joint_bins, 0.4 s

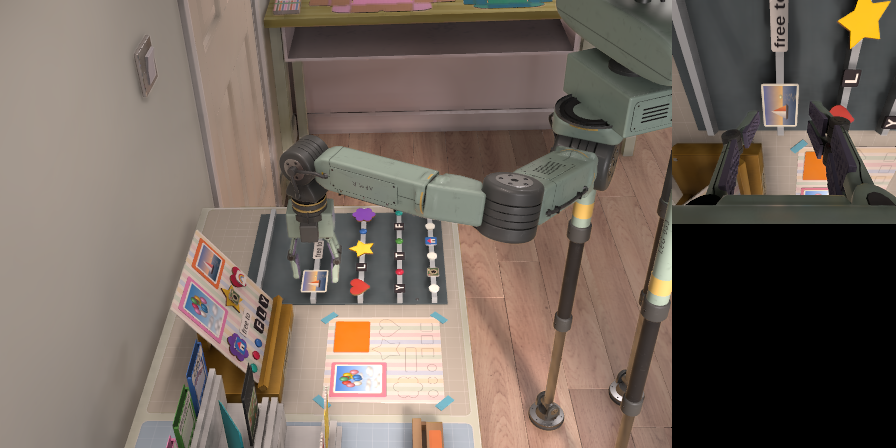R joints -42 106 90 92 74 90 62, 763 -45 51, 0 0 -100, -93 37 0, 61. Torso joints 558. Base. Camera 1050 1100 1031, -22 -77 -60, -95 32 -6

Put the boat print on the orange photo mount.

131 127 129 127 129 127 126 130 128 128 128 128
